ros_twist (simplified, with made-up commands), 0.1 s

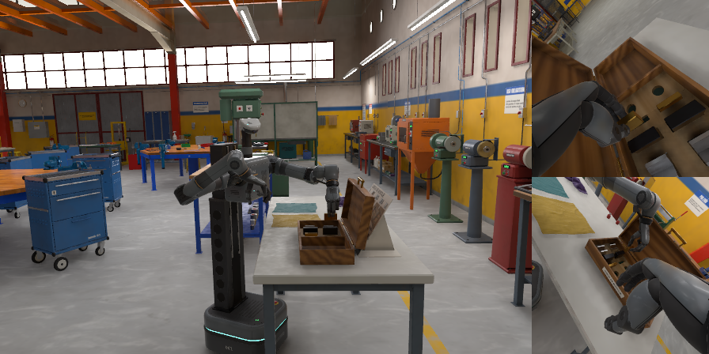R 342 -419 1046, 1 0 -100, 65 76 1, 60, tips 17 9 124, 27 85 125, 6 85 125, -13 40 67. L 603 -132 941, -5 10 -99, -42 90 11, 8, tips 17 -35 123, 25 -59 125, 6 -59 124, -14 -43 56. Base. Camera 1220 -2008 1429, -46 88 -15, 89 46 -3

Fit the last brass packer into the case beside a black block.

right_twist: {linear: {x: 0.000, y: 0.000, z: 0.000}, angular: {x: 0.00, y: 0.00, z: 0.00}}
right_gripper: {position: 0.059}
right_thumb: {thumb_x: 0.000, thumb_y: 0.000, thumb_z: 0.000}
right_index: {index_x: 0.000, index_y: 0.000, index_z: 0.000}
right_middle: {middle_x: 0.000, middle_y: 0.000, middle_z: 0.000}
right_ring: {ring_x: 0.000, ring_y: 0.000, ring_z: 0.000}
left_twist: {linear: {x: 0.032, y: -0.067, z: -0.055}, angular: {x: 0.00, y: 0.00, z: 0.00}}
left_gripper: {position: 0.000}
left_thumb: {thumb_x: 0.000, thumb_y: 0.000, thumb_z: 0.000}
left_index: {index_x: 0.000, index_y: 0.000, index_z: 0.000}
left_middle: {middle_x: 0.000, middle_y: 0.000, middle_z: 0.000}
left_ring: {ring_x: 0.000, ring_y: 0.000, ring_z: 0.000}
cmd_vel: {linear: {x: 0.000, y: 0.000}, angular: {z: 0.00}}
